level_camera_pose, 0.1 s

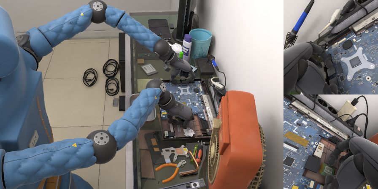R 150 814 659, -1 100 0, 99 1 -14, 9, tips 17 27 108, 25 62 109, 6 44 63, -13 42 56. L 184 810 909, 0 100 0, -98 0 -20, 21, tips 17 -20 109, 26 -70 110, 6 -45 64, -14 -43 56. Camera 823, 0 70 71, 100 0 0
R538703415499600500599501486009t500500500i500500500m500500500r500500500 L546703477500600500402500480021t500500500i500500500m500500500r500500500

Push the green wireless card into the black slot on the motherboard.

R538703416497600501599503484000t502513494i499488494r500500501 L546702477500600500402500480006t504480492i498519490
